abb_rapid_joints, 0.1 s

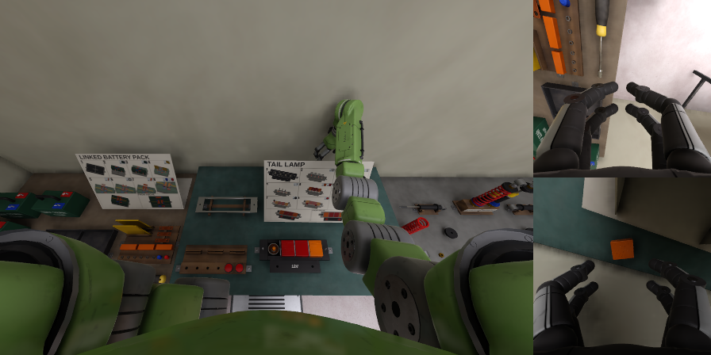R joints 9 37 18 49 135 128 17, 648 -284 157, 3 0 -100, -31 95 -1, 75, tips 18 -46 146, 18 45 147, -18 46 147, -18 -46 146. L joints 89 -28 64 72 44 -125 -37, 91 588 124, 0 15 -99, -99 -14 -2, 10, tips 18 13 146, 18 -13 146, -18 -13 146, -18 13 146. Torso joints 835. Base. Head 0 57. Camera 103 1 818, 54 0 -84, 0 -100 0
T_ROB_R: MoveAbsJ [9.0,37.1,18.2,48.8,134.8,127.9,17.4], vmax, fine, tool0;
T_ROB_R: g_MoveTo 75.5;
T_ROB_R: Set_thumb [18.0,-46.1,146.2];
T_ROB_R: Set_index [18.4,45.4,146.5];
T_ROB_R: Set_middle [-18.4,45.6,146.6];
T_ROB_R: Set_ring [-18.4,-46.0,146.4];
T_ROB_L: MoveAbsJ [88.7,-27.6,64.4,72.0,43.7,-124.6,-36.8], vmax, fine, tool0;
T_ROB_L: g_MoveTo 10.5;
T_ROB_L: Set_thumb [18.4,13.0,146.0];
T_ROB_L: Set_index [18.4,-13.5,146.4];
T_ROB_L: Set_middle [-18.4,-13.2,146.1];
T_ROB_L: Set_ring [-18.4,13.2,146.4];
Set_torso [834.5];
Set_base [0.0,0.0,0.0];
Set_head [-0.1,56.9];

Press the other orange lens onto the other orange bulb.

T_ROB_R: MoveAbsJ [9.3,38.6,13.3,46.9,139.4,120.3,19.2], vmax, fine, tool0;
T_ROB_R: g_MoveTo 75.9;
T_ROB_R: Set_thumb [18.5,-46.6,146.5];
T_ROB_R: Set_middle [-18.4,45.3,146.5];
T_ROB_R: Set_ring [-18.4,-45.7,146.4];
T_ROB_L: g_MoveTo 10.4;
T_ROB_L: Set_thumb [18.4,13.1,146.0];
T_ROB_L: Set_middle [-18.4,-12.7,146.0];
T_ROB_L: Set_ring [-18.4,13.4,146.1];
Set_base [0.1,0.0,0.0];
Set_head [0.0,56.8];
